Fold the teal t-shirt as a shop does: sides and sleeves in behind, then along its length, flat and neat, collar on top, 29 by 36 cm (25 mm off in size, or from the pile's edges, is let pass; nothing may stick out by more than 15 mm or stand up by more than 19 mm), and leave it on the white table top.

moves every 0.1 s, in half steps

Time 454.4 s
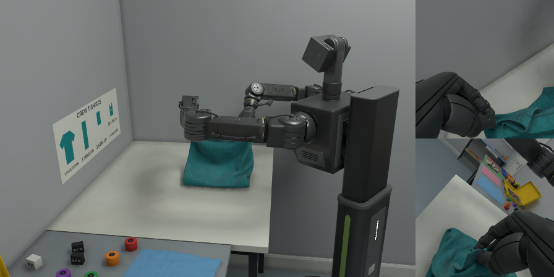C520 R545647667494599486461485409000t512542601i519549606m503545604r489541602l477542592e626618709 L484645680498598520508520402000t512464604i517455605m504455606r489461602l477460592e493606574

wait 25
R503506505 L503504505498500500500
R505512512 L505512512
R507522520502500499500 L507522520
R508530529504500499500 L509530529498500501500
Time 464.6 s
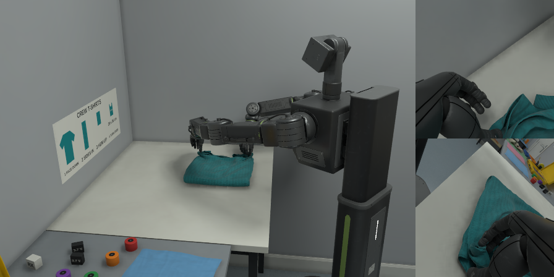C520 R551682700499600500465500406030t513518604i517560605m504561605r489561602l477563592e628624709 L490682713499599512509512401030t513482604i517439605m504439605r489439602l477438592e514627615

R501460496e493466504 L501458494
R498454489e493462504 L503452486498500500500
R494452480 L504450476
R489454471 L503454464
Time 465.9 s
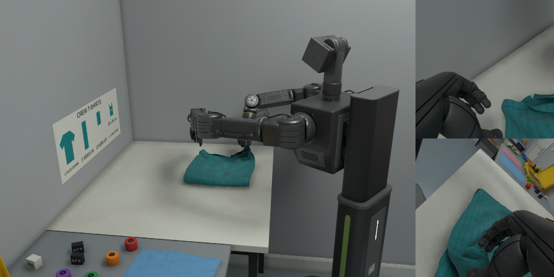C520 R548670692500600500465500406030t513518604i517560605m504561605r489561602l477563592e627616709 L491670704499600510509510401030t513482604i517439605m504439605r489439602l477438592e503616604

hold
hold
L502500499
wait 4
R503500505502500499500
R505502512
R507506520505502497500
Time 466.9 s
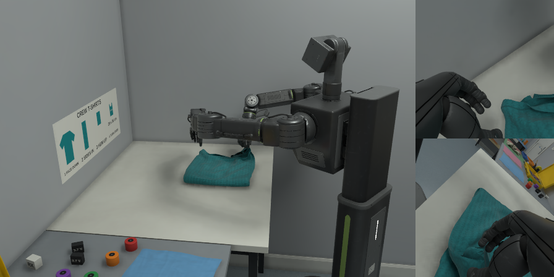C520 R548670692500600500465500406030t513518604i517560605m504561605r489561602l477563592e627616709 L491670704499600510509510401030t513482604i517439605m504439605r489439602l477438592e503617604

R510510527507504498500
R512516534509506496500
R513520538512506495500
R515526541514506493500e496498499
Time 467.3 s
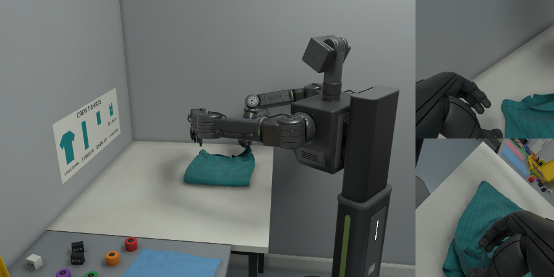C520 R549672697501600504463504407030t513518604i517560605m504561605r489561602l477563592e627616709 L491670704499600510509510401030t513482604i517439605m504439605r489439602l477438592e503617604

R515528541514508493500e496496499
R513530538516508494500
R514534536516508494500
R511534531516506494500
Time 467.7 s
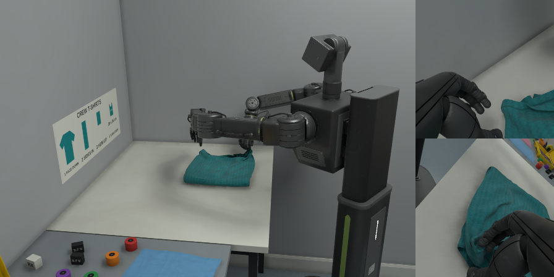C520 R552678705506599512459514410030t513518604i517560605m504561605r489561602l477563592e627616709 L491670704499600510509510401030t513482604i517439605m504439605r489439602l477438592e504616604

R510532527514506495500
R507526520511504497500
R505520514
R504512507505502497500
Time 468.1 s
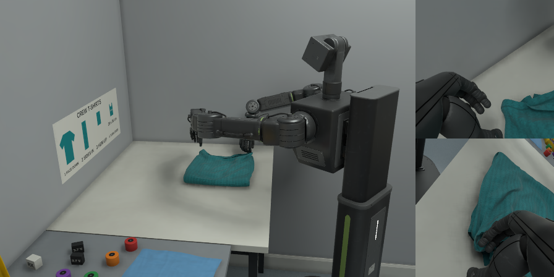C520 R553682709509598518457520412030t513518604i517560605m504561605r489561602l477563592e627617709 L491670704499600510509510401030t513482604i517439605m504439605r489439602l477438592e504616604

hold
hold
hold
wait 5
R502500500t500494500i500506500m500505500r500506500l500505500
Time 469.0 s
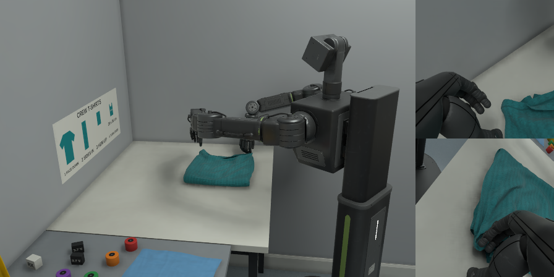C520 R553683710510598519457522412030t513518604i517560605m504561605r489561602l477563592e627617709 L491670704499600510509510401030t513482604i517439605m504439605r489439602l477438592e504616604

R503502503t500489500i500512500m500511500r500511500l500511500
R505502505500502502500t500484500i500516500m500516500r500514500l501513499
R504502507t500482500i500516500m500518500r500517500l501513497
R504502507t500484500i500514500m500515500r500513500l500511497
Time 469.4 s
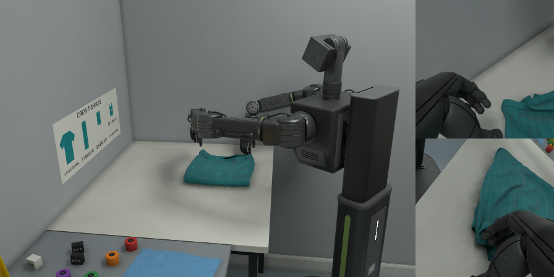C520 R553684711509598519456521413061t513503605i517576606m504577606r489576602l477576591e627617709 L491670704499600510509510401030t513482604i517439605m504439605r489439602l477438592e504616604

R504502507500502500500i500509500r500509500
R506502508i500505500r500505500
R506502508500504500500l500503499
R506504508
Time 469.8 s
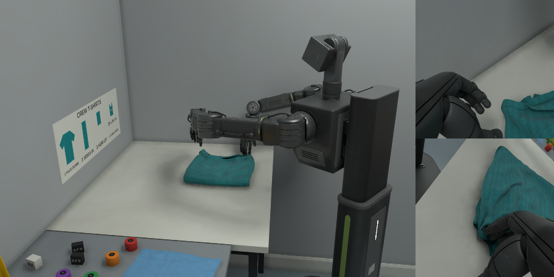C520 R554684712510598519455521413080t513493604i518586605m504586605r489586602l476584588e628618709 L491670704499600510509510401030t513482604i517439605m504439605r489439602l477438592e504616604

R505504505
R505504505498502501500
R505502505
R506502508
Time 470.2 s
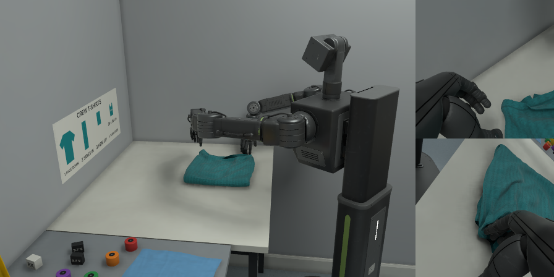C520 R555685713509598518454520413080t513493604i518585605m504586605r489586602l477584588e628619709 L491670704499600510509510401030t513482604i517439605m504439605r489439602l477438592e504616604

R506502508500502500500
R504502507
R505502505500504500500
R503500503
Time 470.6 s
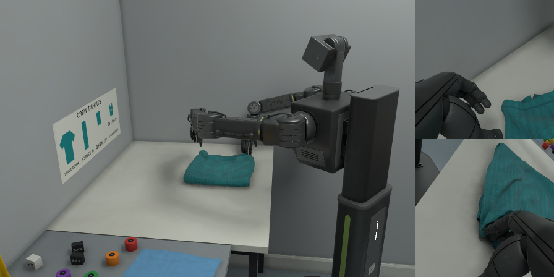C520 R555686715510598517453520414080t513493604i518585605m504586605r489586602l477584588e628619709 L491670704499600510509510401030t513482604i517439605m504439605r489439602l477438592e504616604

hold
hold
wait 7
R500492498t500505500i500498500m500496500r500496500l500496502
R500484498t500506500i500492500m500490500r500491500
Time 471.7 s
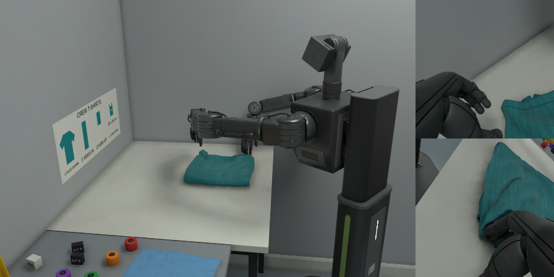C520 R556686715510598517452520414079t513494604i518585606m504585605r489585602l477584588e629619709 L491670704499600510509510401030t513482604i517439605m504439605r489439602l477438592e504616604

R500474498i500491500m500495500r500491500l500496502
R502468499t500505500m500495500r500496500l500496502
R501462496498498501500t500505500i500500499m500497500r500498500e498478501
R499458494495496503500m500499500r500496500l500495502e498478501
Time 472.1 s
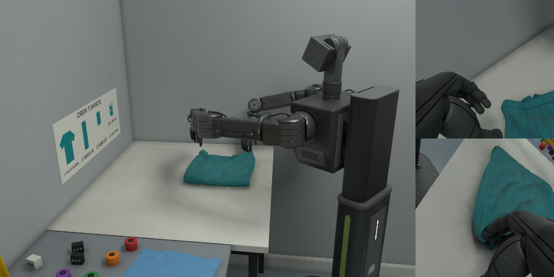C520 R555681715509598517453519414064t513501604i517576606m504577605r489577602l477578590e629617710 L491670704499600510509510401030t513482604i517439605m504439605r489439602l477438592e504616604

R497454485493496504500t500515500i500494500m500496499r500495500l500495501e500486502
R493456478490494506500t500504500i500498500m500499500r500498500l500498501e500488500
R491460471490494506500t500498500i500499500r500502500l500502499e494494501
R489468469491494504500l500502499
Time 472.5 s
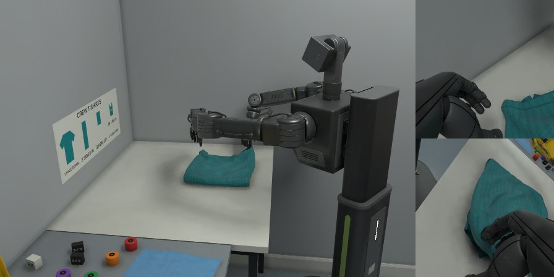C520 R554674712506599513455514412055t513508605i517574606m504575605r489574602l476576591e630614710 L491670704499600510509510401030t513482604i517439605m504439605r489439602l477438592e503616604

R491476471493496504500l500502499
R492482475493498502500
R496488483
hold
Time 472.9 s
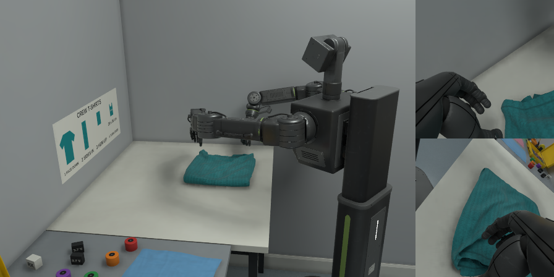C520 R553671708504599509456510411060t513503605i518575605m504576605r489576602l477574592e630614710 L491670704499600510509510401030t513482604i517439605m504439605r489439602l477438592e503616604

hold
hold
hold
R497496485502498500500t500506500i500495500m500495500r500495500l500496500 L497496485502502500500t500502500i500498500m500498500r500498500l500498500
R495492470504498499500t500511500i500490500m500489500r500490500l500490500 L495492470504502501500
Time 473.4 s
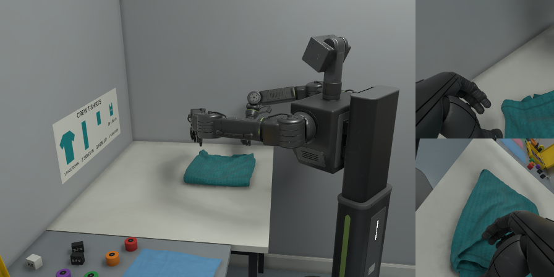C520 R553671708504600509456510411058t513504605i517574605m504575605r489575602l477573592e630614710 L491670704499600510509510401031t513482604i517439605m504439605r489439602l477437592e503616603

R490486446507496498500t500512500i500489500m500488500r500489500 L489488450508502500500l500498500
R486482429509496496500t500504500i500499500m500499500r500494500l499498499 L485486433512504501500
R481480407512496495500t501515498i500493499m500497499r500495500l499500499e477476494 L481486415516504500500
R479482392512494495500t500502500i500497500m500497500 L479486400518506500500
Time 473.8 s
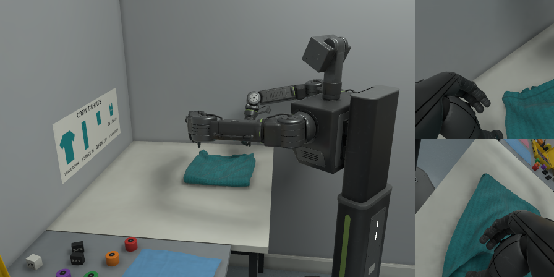C520 R551669698506599514458515410039t513515605i518566605m504567605r489565603l477566592e628611710 L489668695498599516507516402034t513484604i517437605m503437605r489437602l477435592e498616592

R477484381514494495500t500507499i500494499m500495499 L476488393519506498500
R478486377514494495500t501517495i500488498m500492499e448466483 L477490390518508500500
R479490376514494493500t499497500i500501500m500499500 L477492392518508500500e481512380
R478492377514494493500i500503501m500501501 L479494392518506500500
